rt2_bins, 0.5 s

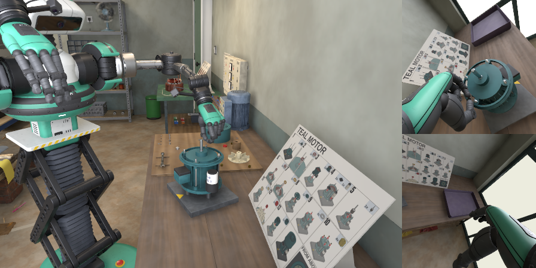R 461 -212 424, 0 0 -100, 100 0 0, 96, tips 15 -12 123, 21 106 124, 4 106 125, -13 107 122, -28 104 102. L 534 254 177, 1 -1 -100, -90 44 -1, 1, tips 18 -34 106, 19 -56 108, 6 -44 64, -10 -41 58, -22 -42 52. Base. Camera 1041 -469 539, -56 75 -35, 80 60 0

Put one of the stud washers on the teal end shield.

0 128 128 128 128 128 128 0 128 128 128 128 128 128 128 128 128 128 128 128 128 128 128 126 124 116 131 128 128 255 127 128 128 128 129 127 128 128 128 128 127 127 128 128 128 128 128 128
